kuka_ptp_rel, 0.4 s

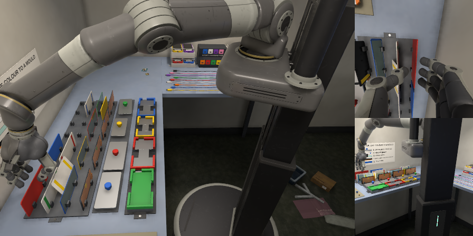R joints -56 82 -38 55 34 55 -20, 653 464 108, 15 7 -99, 91 38 16, 25, tips 0 -25 176, 30 23 178, 0 23 178, -30 23 178. Torso joints 989. Base. Camera 82 784 712, 24 -77 -59, -95 -32 4

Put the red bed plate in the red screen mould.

PTP_REL {A1 0.95, A2 2.21, A3 -0.79, A4 -4.23, A5 -1.29, A6 1.94, A7 1.44}
GRIP(24.5)
